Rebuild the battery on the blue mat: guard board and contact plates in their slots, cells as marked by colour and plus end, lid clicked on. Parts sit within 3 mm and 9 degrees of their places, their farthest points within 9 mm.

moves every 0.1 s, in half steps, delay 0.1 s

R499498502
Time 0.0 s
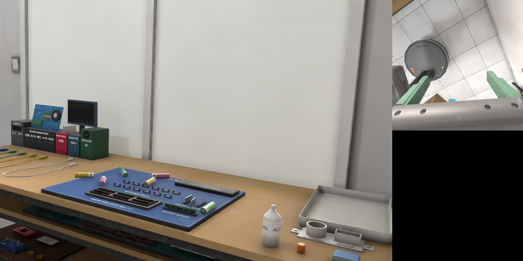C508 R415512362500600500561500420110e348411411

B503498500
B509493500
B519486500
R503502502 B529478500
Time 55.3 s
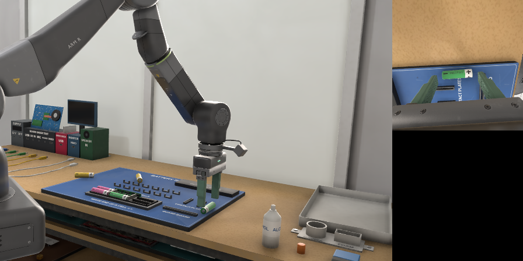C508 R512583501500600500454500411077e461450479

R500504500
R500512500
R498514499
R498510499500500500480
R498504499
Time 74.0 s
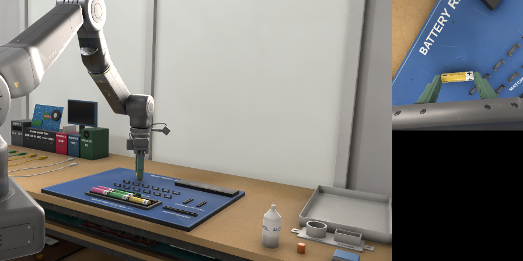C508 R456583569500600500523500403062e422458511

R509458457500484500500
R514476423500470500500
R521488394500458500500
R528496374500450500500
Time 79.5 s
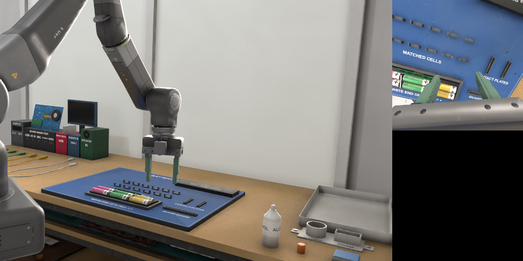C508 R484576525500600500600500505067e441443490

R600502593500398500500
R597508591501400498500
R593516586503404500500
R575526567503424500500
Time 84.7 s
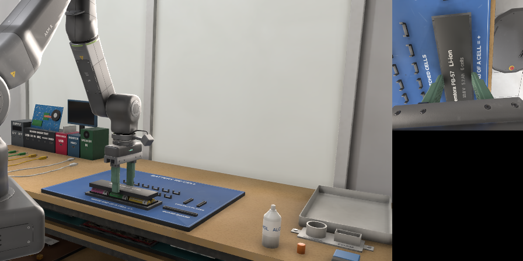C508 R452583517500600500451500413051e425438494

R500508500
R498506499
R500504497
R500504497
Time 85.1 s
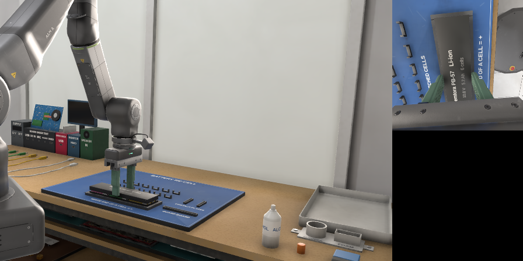C508 R452585517500600500451500413051e425440496

R500506497
R500508497
R500512497
R500516497
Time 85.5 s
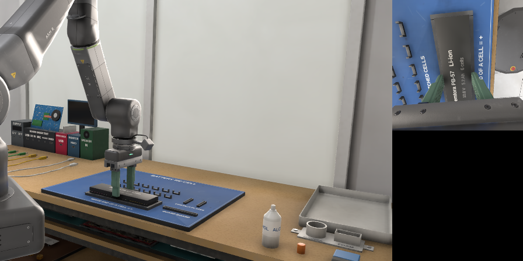C508 R452585517500600501451500413051e425440496

hold
hold
R500508497
R498502496500500500511
R498500496
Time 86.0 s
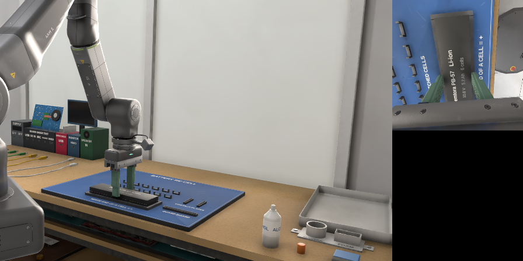C508 R452585517500600501451500413051e425440496

hold
R500500497
hold
hold
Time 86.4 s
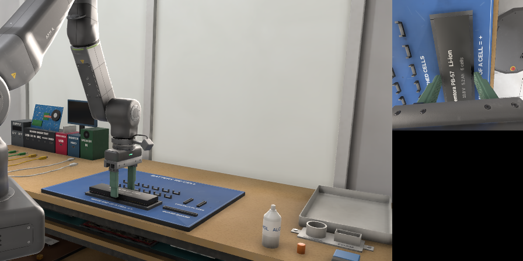C508 R452585517500600500451500413062e425440496

R500496497
R498486499
R498478499
R500482497
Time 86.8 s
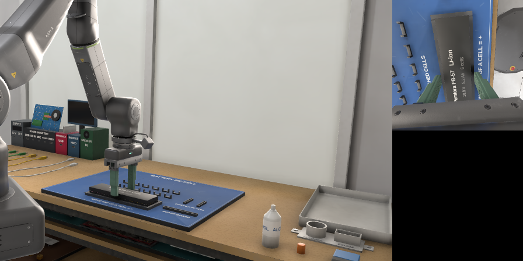C508 R452583517500600500451500413062e425438494

hold
hold
R498500499500500500460
R498500499500500500460
R500500497500500500460
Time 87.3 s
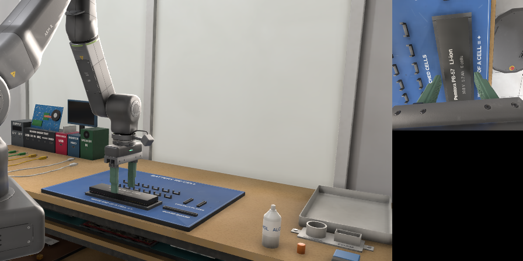C508 R452582517500600500451500413062e424438494

hold
R500498497
R498498499500500500479
hold
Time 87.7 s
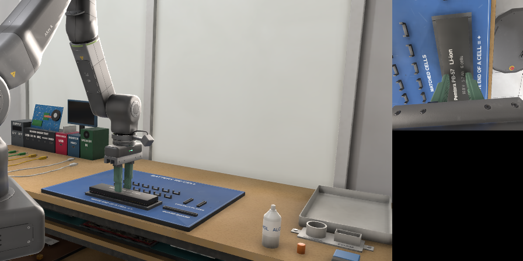C508 R452582517500600500451500413022e424438494

hold
R500500497
R500504497
R500510497
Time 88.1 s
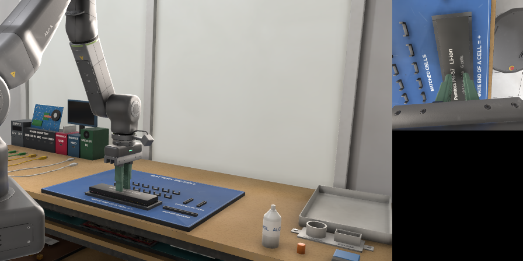C508 R452582517500600500451500413020e425438494

R501514498
R501516498
R501522498
R501528498
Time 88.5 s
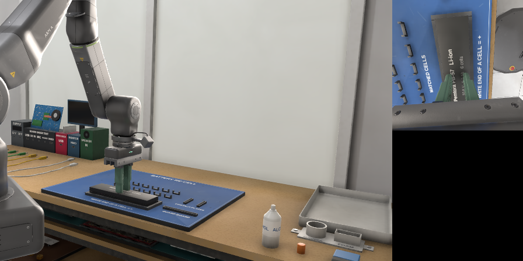C508 R452583517500600500451500413020e425439495

hold
hold
R501510498
R500496497500500500540
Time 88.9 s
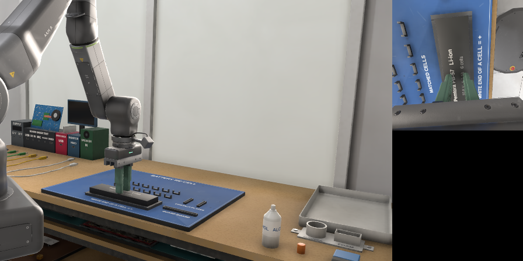C508 R452583517500600500451500413020e425439495

R500494497500500500540
R500494497500500500540
R500496500500500500530
hold
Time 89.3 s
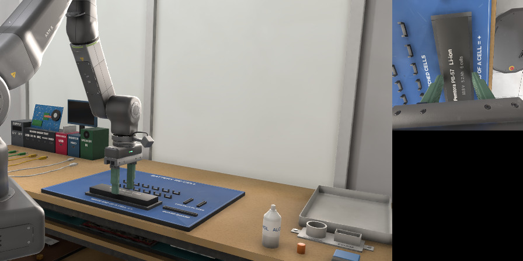C508 R452583517500600500451500413062e425439494

R500498497
hold
R500506497
R500514497500500500482
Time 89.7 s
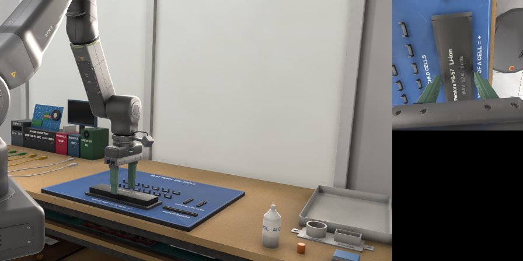C508 R452583517500600500451500413063e425438494

hold
R500502500
hold
R500500497
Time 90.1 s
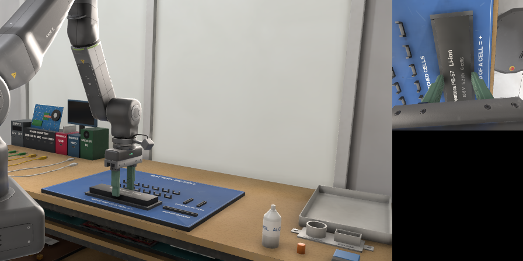C508 R452585517500600500451500413051e425440496

hold
hold
R500496497501500498490
R500492497
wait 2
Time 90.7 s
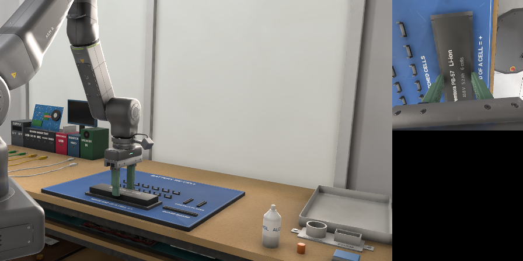C508 R452584517500600500451500413051e425439495

R498496499
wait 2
R500502497
R500504497500500500511
R500504497
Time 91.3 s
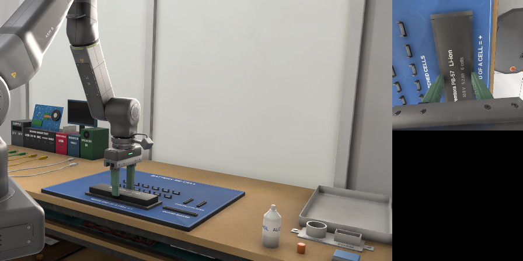C508 R452585517500600500451500413051e425440496

hold
hold
R500498497
R500490497
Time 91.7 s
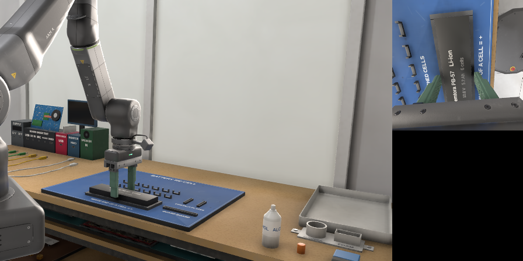C508 R452585517500600500451500413062e425440496

R500478497
R496452495
R490426493
R479406482
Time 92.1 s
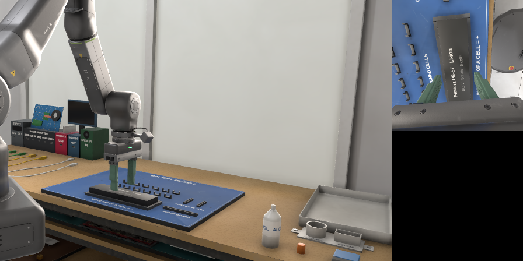C508 R451576516500600500451500413062e422433489

R467398474
R462402467
R464414468
R474442478
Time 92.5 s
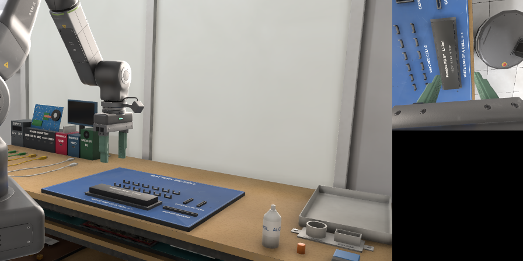C508 R443555511501600500451501413062e412419471

R487470488
R496490495
R498496499
hold
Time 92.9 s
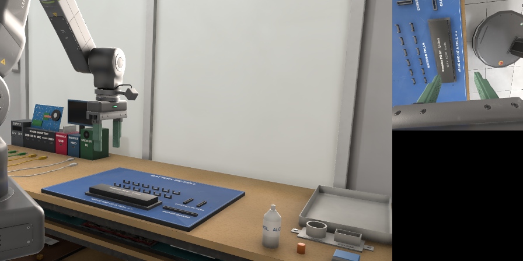C508 R442551509500600500451500413062e410417467

hold
hold
hold
hold
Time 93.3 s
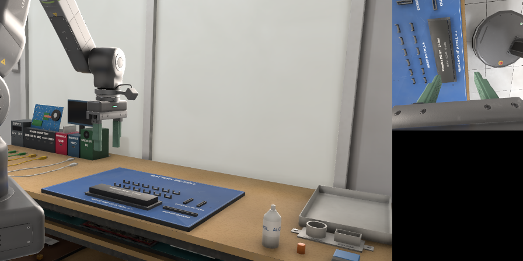C508 R442551509500600500451500413062e410417467

hold
hold
hold
hold
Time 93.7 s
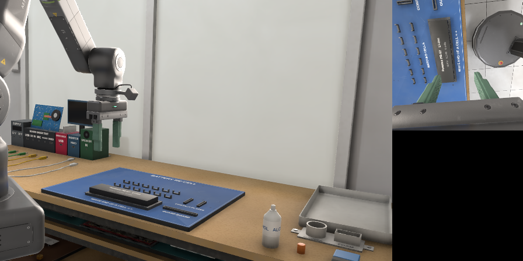C508 R442551509500600500451500413062e410417467

done
